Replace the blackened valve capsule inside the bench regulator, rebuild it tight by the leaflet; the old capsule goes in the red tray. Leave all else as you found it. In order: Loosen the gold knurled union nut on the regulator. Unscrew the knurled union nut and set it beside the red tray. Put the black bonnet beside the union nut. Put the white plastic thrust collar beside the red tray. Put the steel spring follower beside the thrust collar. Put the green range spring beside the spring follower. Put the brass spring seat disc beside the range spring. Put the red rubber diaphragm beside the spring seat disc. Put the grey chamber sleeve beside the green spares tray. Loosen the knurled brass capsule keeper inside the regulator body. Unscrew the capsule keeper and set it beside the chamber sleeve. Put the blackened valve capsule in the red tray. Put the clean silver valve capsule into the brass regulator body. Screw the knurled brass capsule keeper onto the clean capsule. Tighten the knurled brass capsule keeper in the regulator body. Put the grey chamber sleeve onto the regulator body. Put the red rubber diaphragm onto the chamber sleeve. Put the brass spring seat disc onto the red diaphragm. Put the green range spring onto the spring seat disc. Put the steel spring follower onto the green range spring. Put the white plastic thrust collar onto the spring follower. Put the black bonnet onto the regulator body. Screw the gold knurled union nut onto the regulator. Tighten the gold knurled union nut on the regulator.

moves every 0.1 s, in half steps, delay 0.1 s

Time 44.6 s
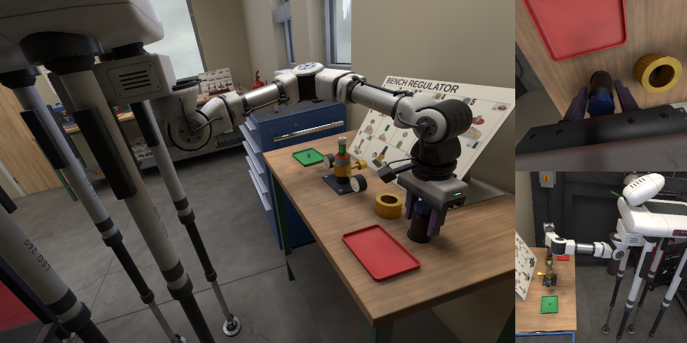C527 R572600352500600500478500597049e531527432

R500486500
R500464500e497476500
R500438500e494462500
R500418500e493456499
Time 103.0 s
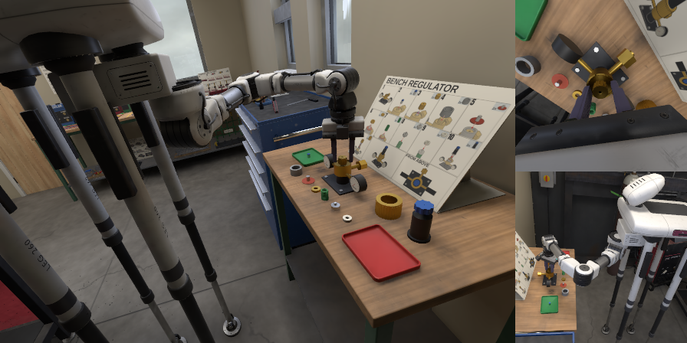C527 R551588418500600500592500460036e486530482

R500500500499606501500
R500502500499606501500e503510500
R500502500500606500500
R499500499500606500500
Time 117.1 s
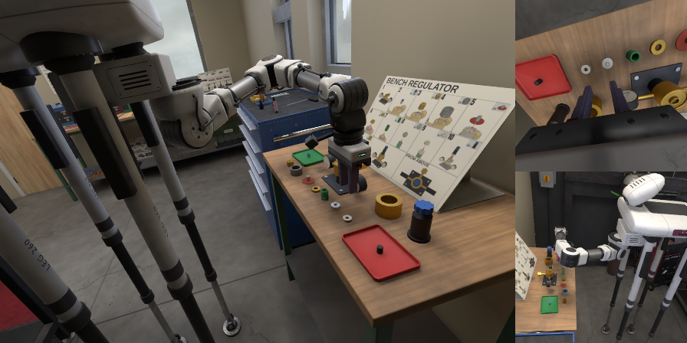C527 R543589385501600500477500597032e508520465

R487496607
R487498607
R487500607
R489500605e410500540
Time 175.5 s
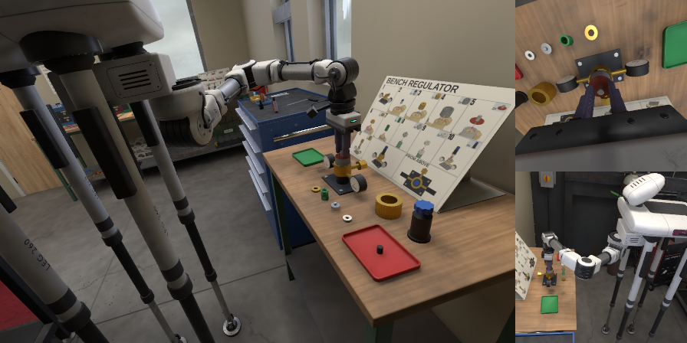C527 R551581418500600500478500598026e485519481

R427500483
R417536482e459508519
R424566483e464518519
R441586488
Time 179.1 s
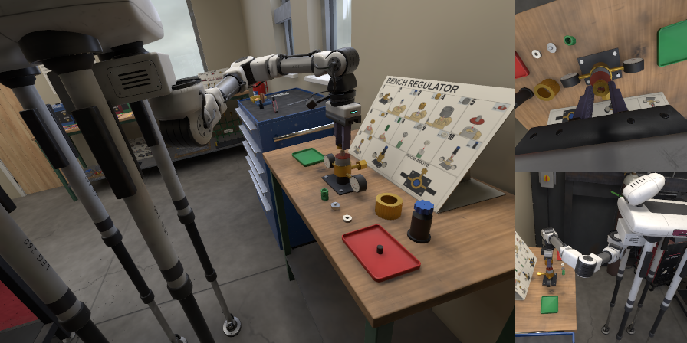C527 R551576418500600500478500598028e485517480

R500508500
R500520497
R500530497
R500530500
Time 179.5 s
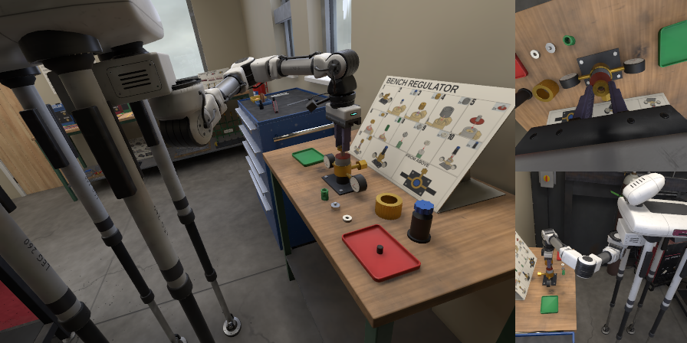C527 R551578418500600500478500598028e485518481

R499522501
R499512501
hold
hold
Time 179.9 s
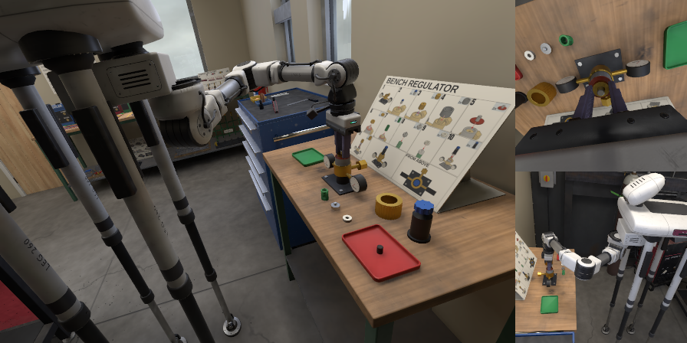C527 R551583418500600500478500598028e485521481

R500504500500498500515
hold
R500504500500500500500
hold
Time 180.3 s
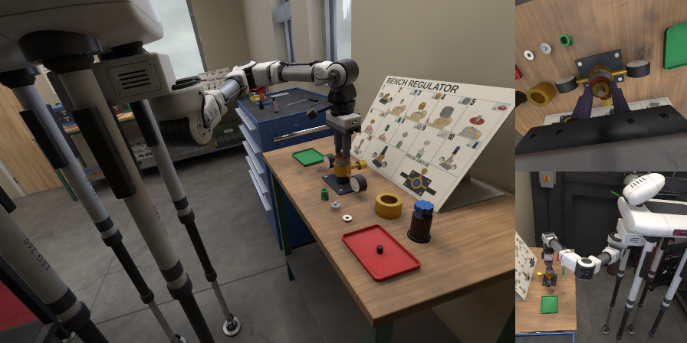C527 R551583418500600500477500597038e485521481

hold
hold
R500488500
R500464500e500478494
R485458484e497470495
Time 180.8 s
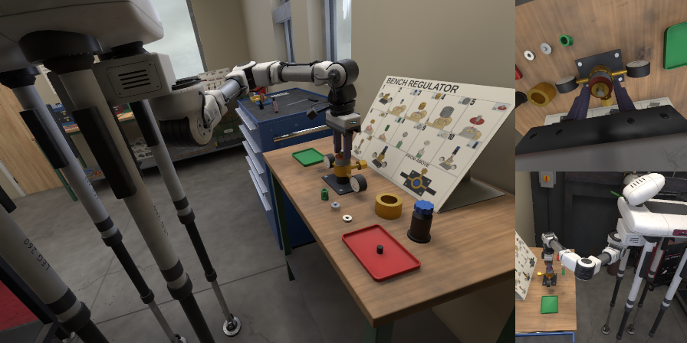C527 R551582418500600500477500597043e485521481

R459476458e498478496
R443506441e504492496
R437532435e512506495
R442554442e518516495
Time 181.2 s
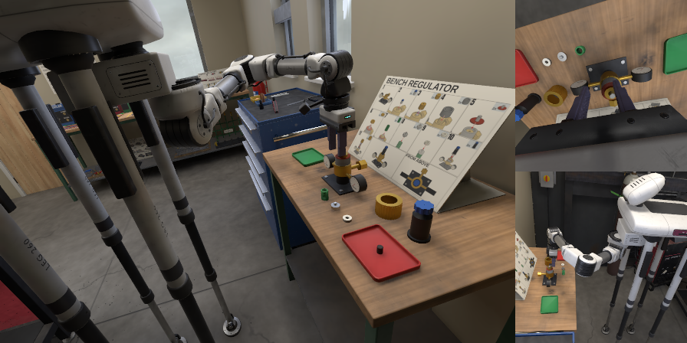C527 R545577412501600500477500597043e485516480

R454570453e524522492
R466570466
R482558481
R493538493
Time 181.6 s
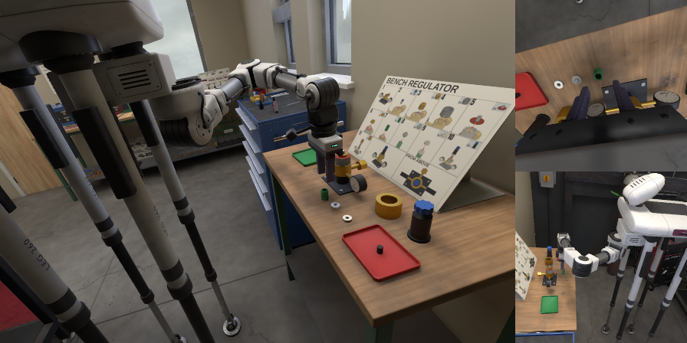C527 R533591400500600500477500597043e489521479

R499516499
hold
hold
R501516501
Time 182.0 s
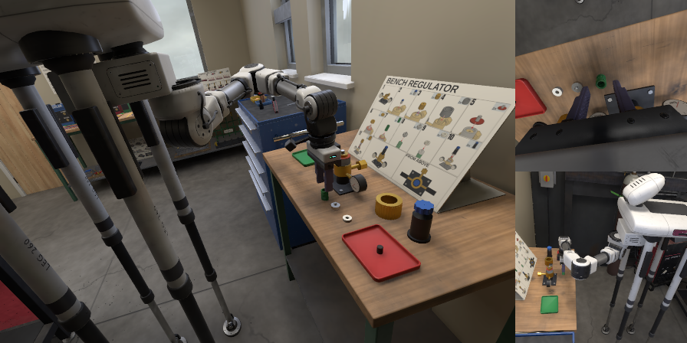C527 R532596399500600500477500597043e491524479

R501532501
R500538500
R500534500
R500520500
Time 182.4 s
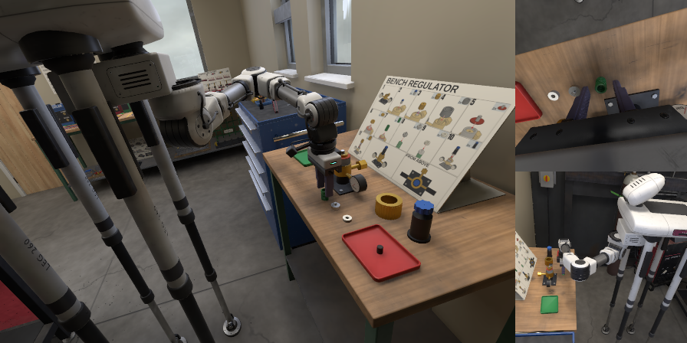C527 R532602399500600500477500597043e491527479

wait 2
R500500500500500500460
R500500500500500500460
R500500500500500500460
hold
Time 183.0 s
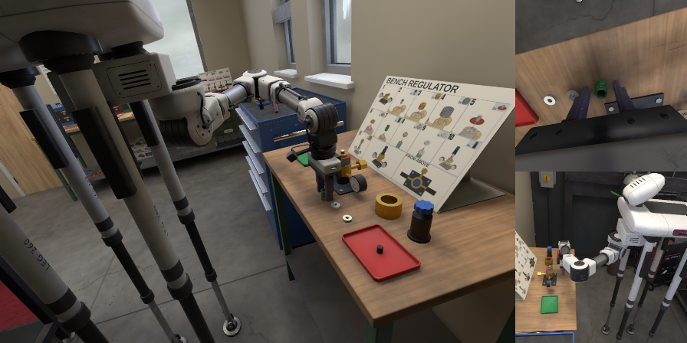C527 R532604399500600500477500597043e492528479

R500500500500500500465
hold
R500498500
R500484500
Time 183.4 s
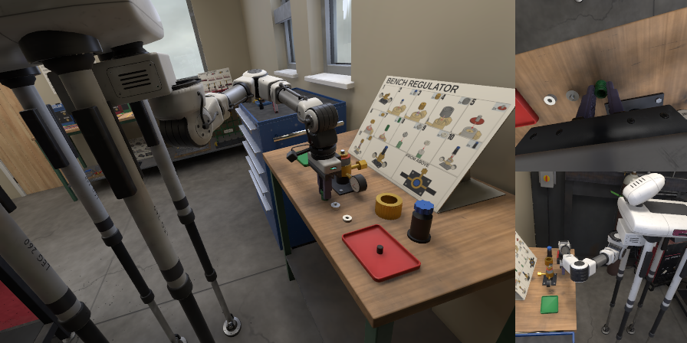C527 R532604399500600500477500597021e492528479

R501468501e496476499
R504444504e490466502
R509424511e483458501
R520418520
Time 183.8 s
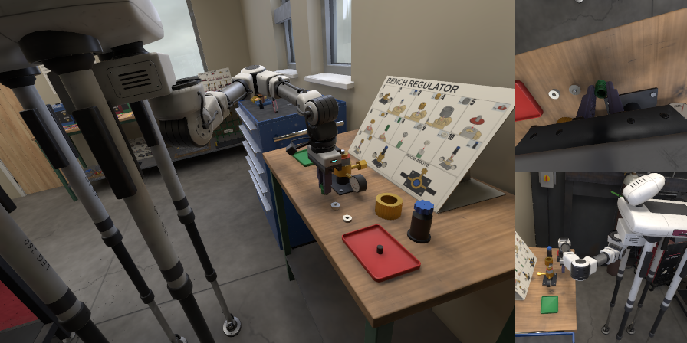C527 R532597399500600500477500597020e491524479

R530418530
R539424540
R546434547
R552450552
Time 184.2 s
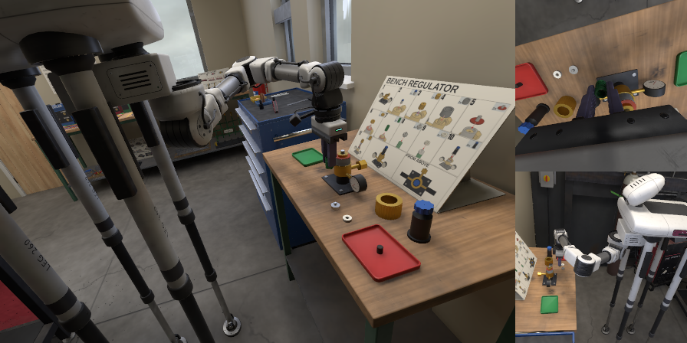C527 R539579405500600500478500597020e486517480

R554466554e494488500
R542488543
R526508528
R512512514
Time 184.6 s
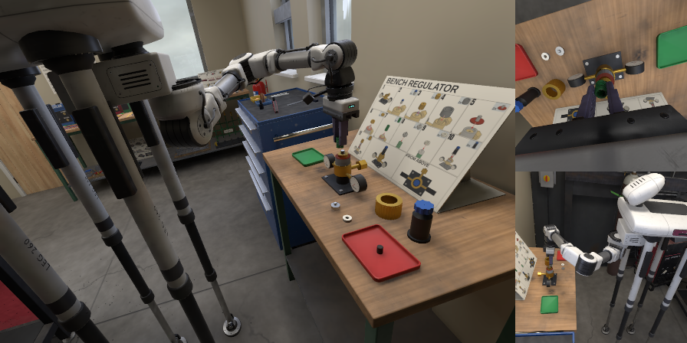C527 R549572416500600500477500597020e484515480

hold
hold
hold
R501504499
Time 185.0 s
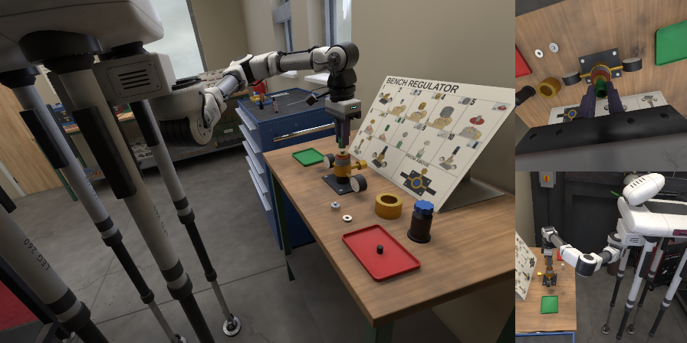C527 R551573418500600500477500597020e484516480

R501506499
R500514500
R499520499
R499520499
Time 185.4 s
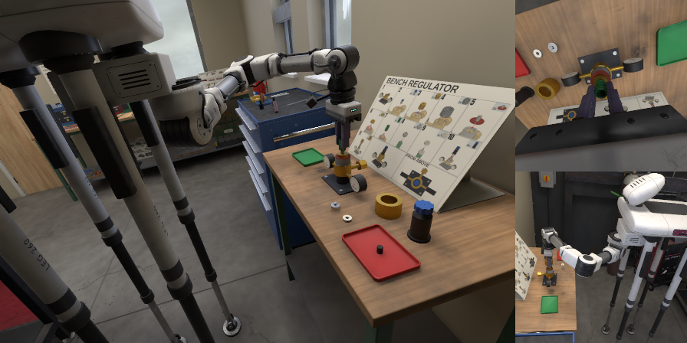C527 R551575418500600500477500597020e485517480

R500516500
hold
R500504500
hold
hold
R500504500500500500515
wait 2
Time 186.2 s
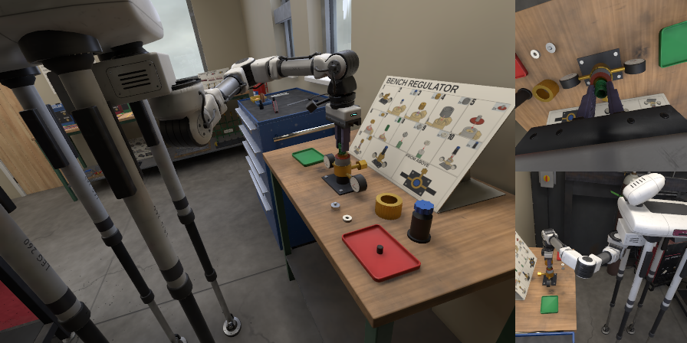C527 R551578418500600500477500597020e485518481

hold
hold
hold
R500482500
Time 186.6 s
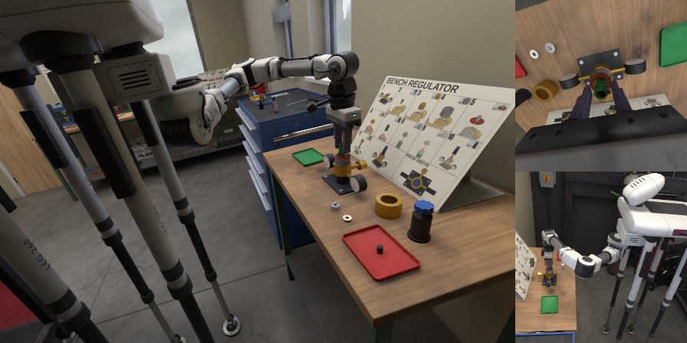C527 R551578418500600500477500597035e485519481

R500456500e497474495
R492452482500500500508
R477472450
R468506428
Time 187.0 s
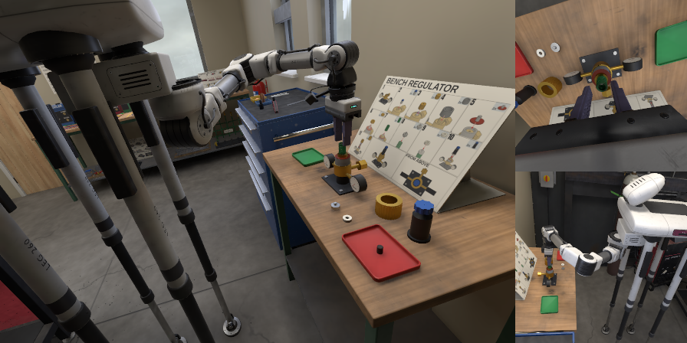C527 R550571416500600500477500597035e485515480

R464536420e537500480
R464556420e544510478
R466566424e547518478
R469574432e548524473
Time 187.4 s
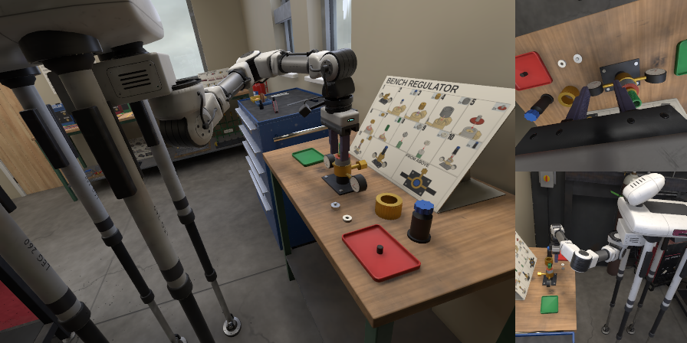C527 R542577400500600500477500597043e493515475

R474578442500500500500
R481574456
R487560475
R494538489
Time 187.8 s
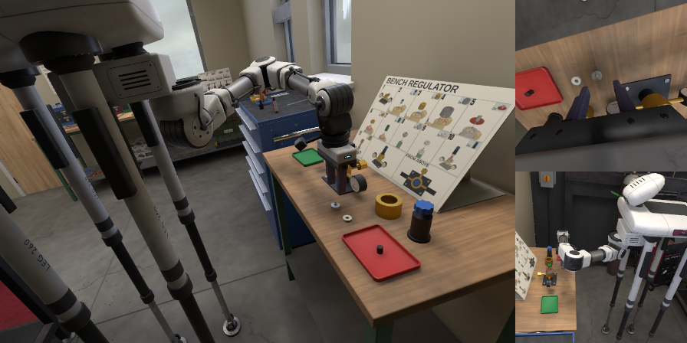C527 R537594387500600501477499597043e503521470

R498516496
hold
R500500500
hold
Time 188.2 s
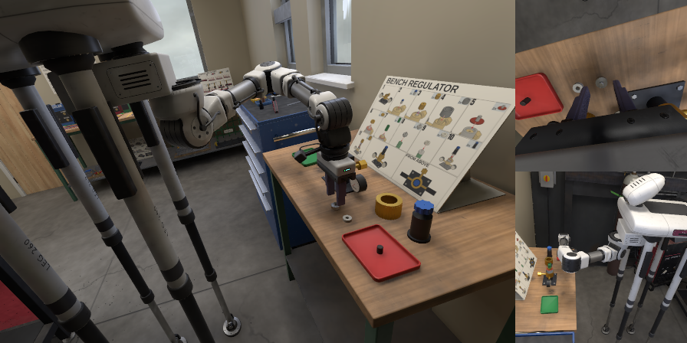C527 R536599385500600500477500597043e504524469

R499506501
R499520501
R500530500e505510497
R501530501
R500522503
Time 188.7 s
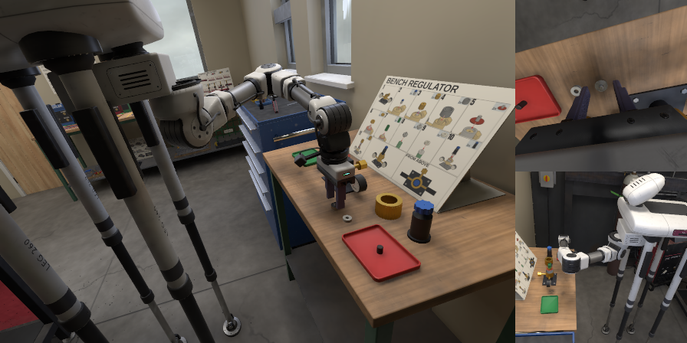C527 R536603386500600500477500597043e505526469

hold
R500502500
R501500499500500500460
R500500500500500500460
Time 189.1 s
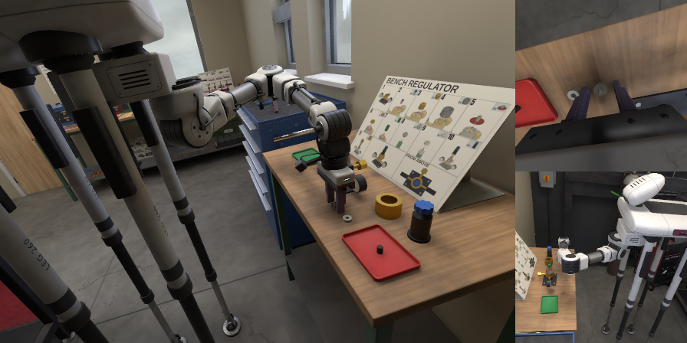C527 R536606386500600500477500597043e505527469

R500500500500500500460
hold
hold
R500500500500500500471
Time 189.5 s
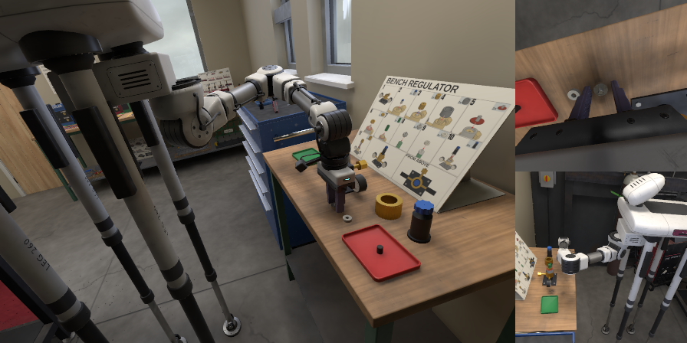C527 R536606386500600500477500597029e505527469

hold
hold
R500498500
R500486500
R500468503
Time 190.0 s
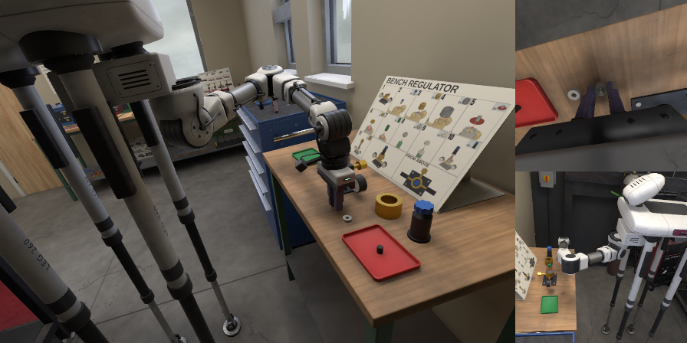C527 R536605386500600500477500597022e505527469

R506440514
R513416528e467454519
R519408544e456450522
R526412558
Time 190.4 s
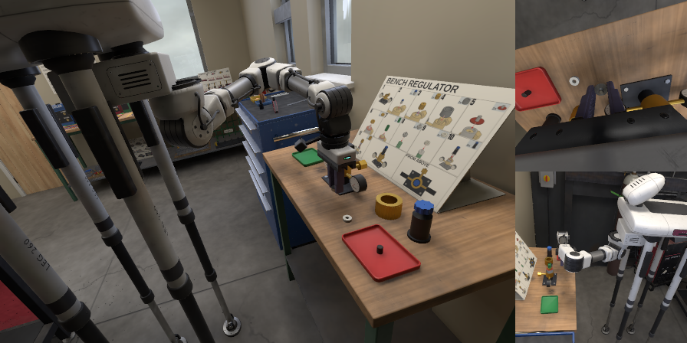C527 R538591390500600500477500597022e501521471

R531418568
R535424575
R537432579
R537446579e463482515
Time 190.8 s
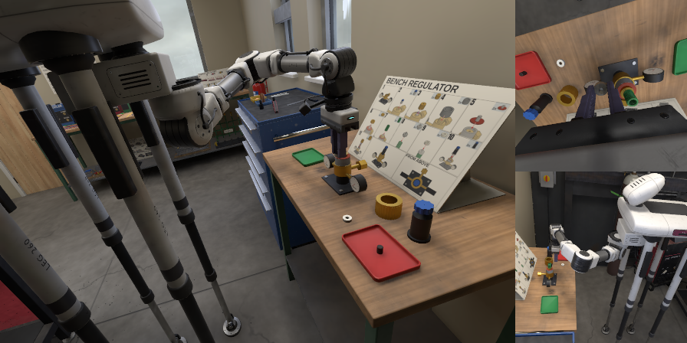C527 R545573405500600500477500597022e490514477

R530474565
R519500544
R511508523
hold
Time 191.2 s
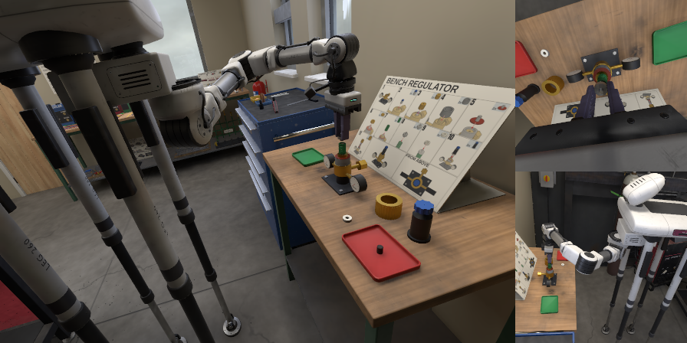C527 R551568417500600500477500597022e484513479

hold
hold
R501504499
R501506499
R501512499
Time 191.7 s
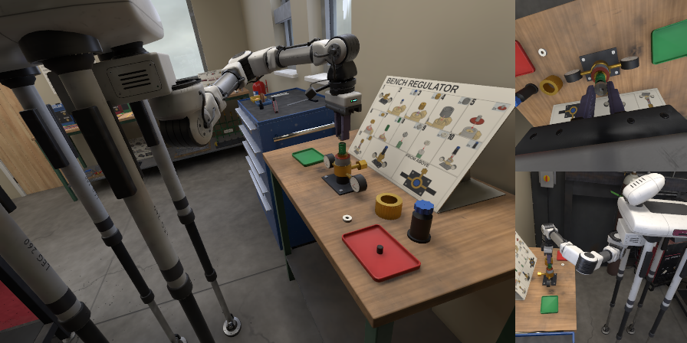C527 R551569418500600500477500597022e484513480

R500516500
R500516500
R500514500
hold
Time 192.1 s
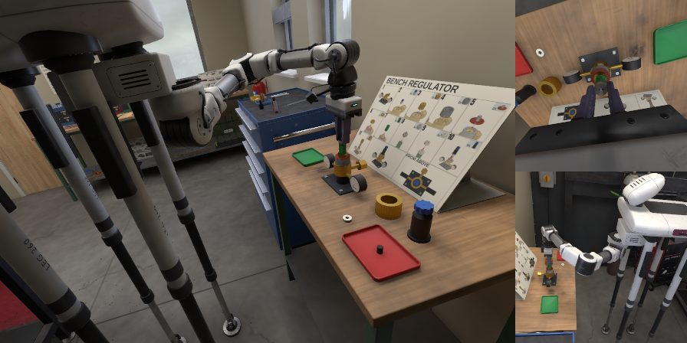C527 R551572418500600500477500597022e485515480

hold
R500504500500500500515
hold
hold
hold
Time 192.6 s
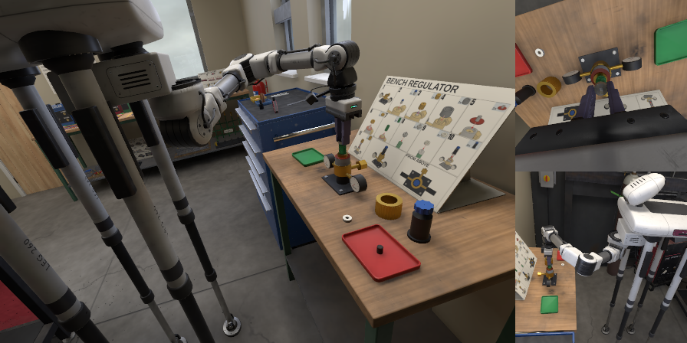C527 R551572418500600500477500597022e485515480

hold
hold
R500486500
R500464500
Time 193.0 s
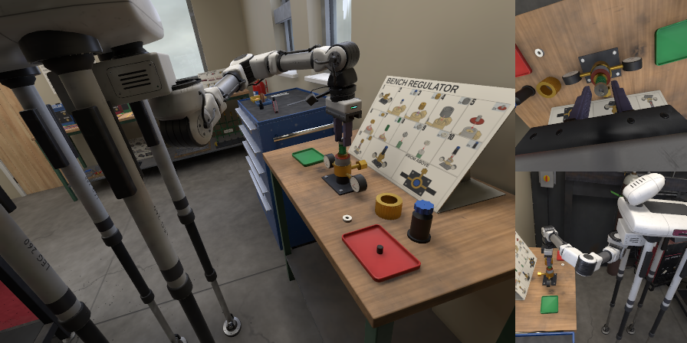C527 R551573418500600500477500597037e485515480

R495458479500500500504e504472490
R486470444e523474480
R480498418e540484474
R479528409e551498470
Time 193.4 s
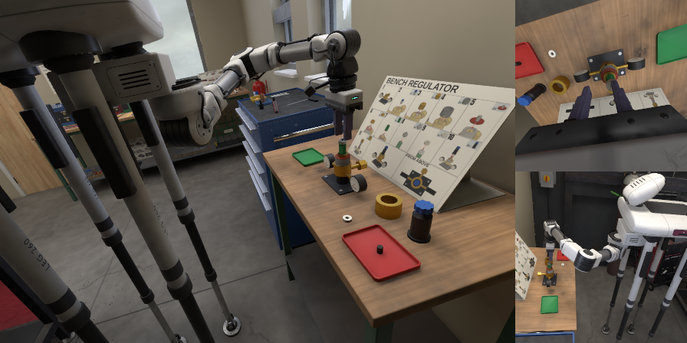C527 R549566412500600500477500597037e487511478

R478550408e556506467
R478562411e559512464
R480568415e561518458
R483574420
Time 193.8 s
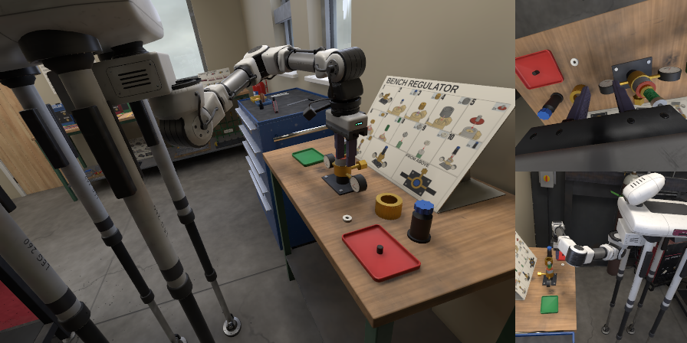C527 R544577390500600501477499597041e499511470

R483580429
R485586438
R489580455e541536467
R493566475e526526477
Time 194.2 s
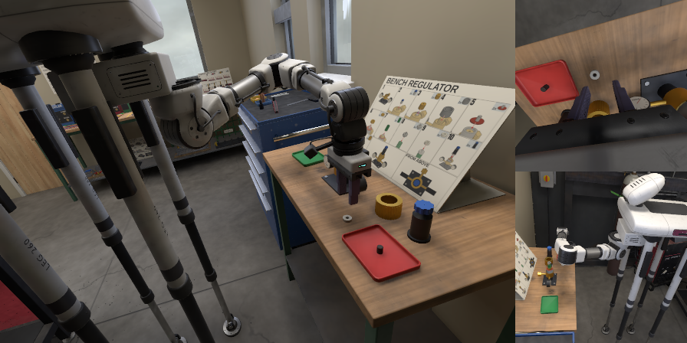C527 R541593376500600501477499597041e512519461

R497542489e514520488
R498518496
R500504500
hold
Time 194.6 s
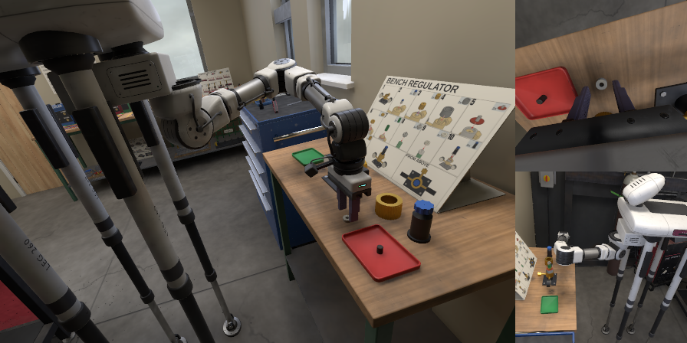C527 R540603373500600500477500597041e515523458

hold
R500516500
R499532501500500500460
R500524500
R500508500
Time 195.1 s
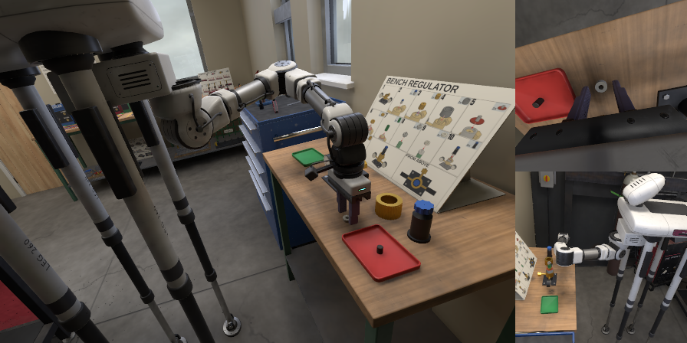C527 R540605373500600500477500597041e516525458

hold
hold
hold
R500498500
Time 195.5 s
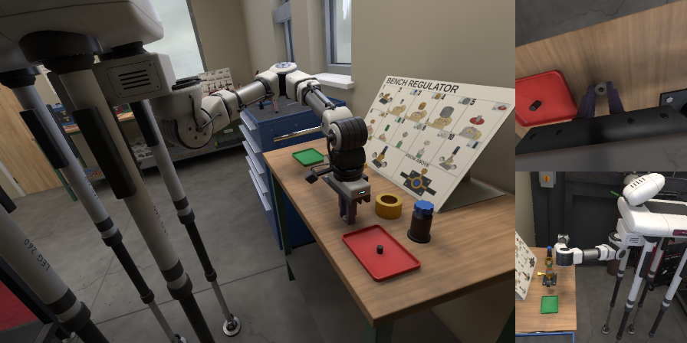C527 R540607373500600500477500597021e516526458

R500486500
R501468501
R505440515
R507418531e467454524
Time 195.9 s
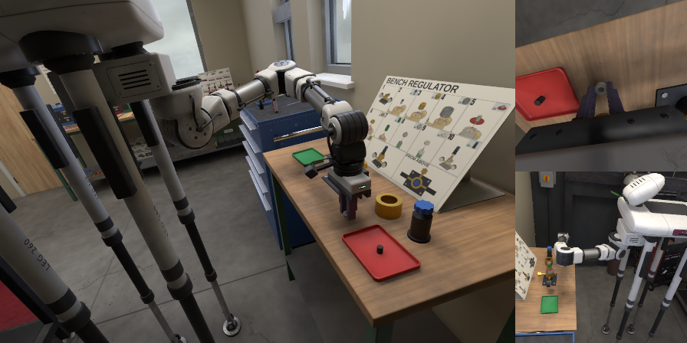C527 R540602373500600500477500597021e515524458

R510412549e454448534
R513416563
R517422574
R520428580
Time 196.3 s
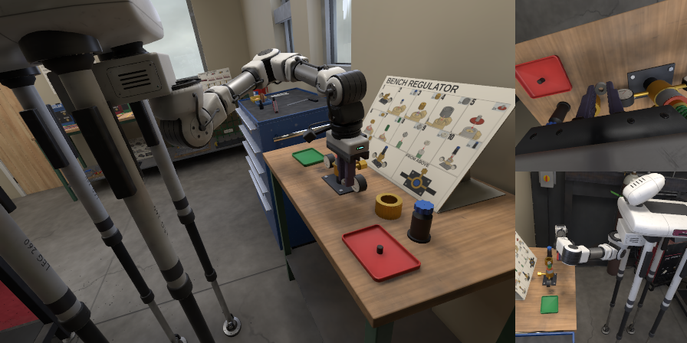C527 R543583385501600500477500597021e506515466

R520434585
R520438588e441480533
R522446592e444486530
R522458589e450492525
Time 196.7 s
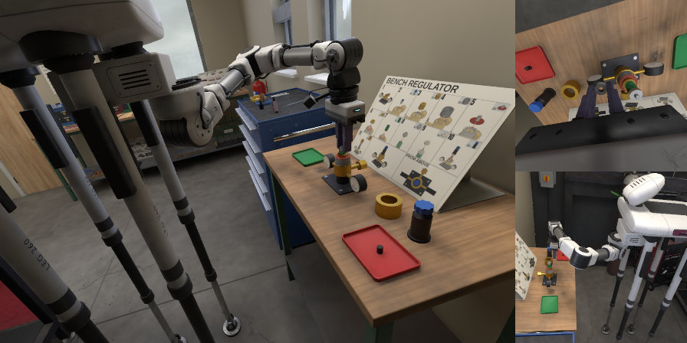C527 R547569404500600500477500597021e492511474

R517484571e464502519
R511504548e477506514
R506508524
hold
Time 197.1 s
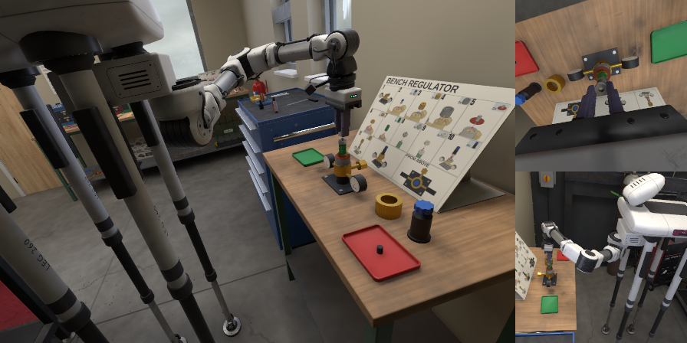C527 R551566417500600500477500597021e484511479

hold
hold
R501504501
R503508500
R501514499
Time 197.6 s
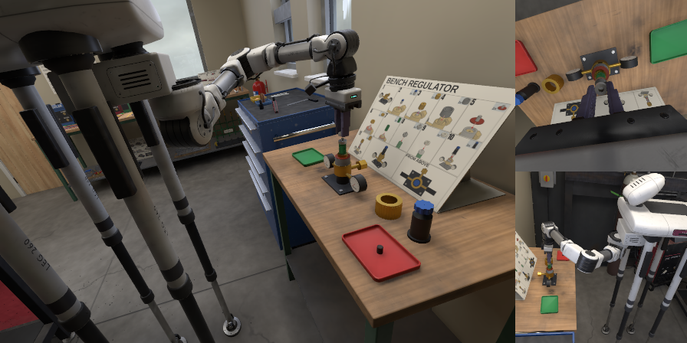C527 R551566418500600500477500597021e484511479

R499518499
R499516499
R500514500
hold
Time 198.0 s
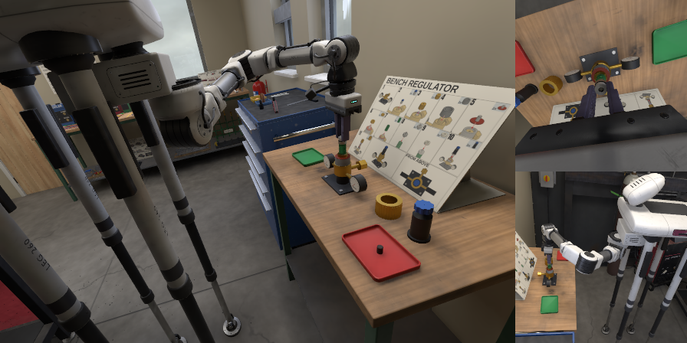C527 R551570418500600500477500597021e484513479

hold
R500504500500500500515
hold
hold
hold
